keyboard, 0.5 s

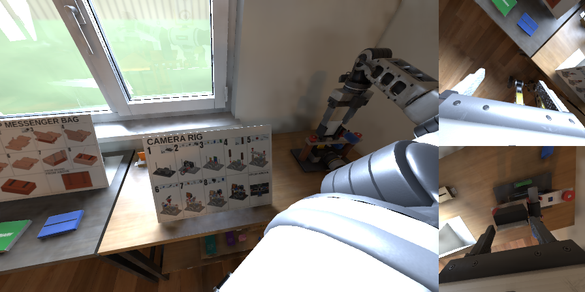R 449 302 492, 1 100 1, 100 -1 9, 74. L -441 202 3, -9 99 12, 77 0 64, 110. Base. Head -40 41. Camera 539, 0 66 75, 100 0 0

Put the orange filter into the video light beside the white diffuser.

R> a35 r33 s2
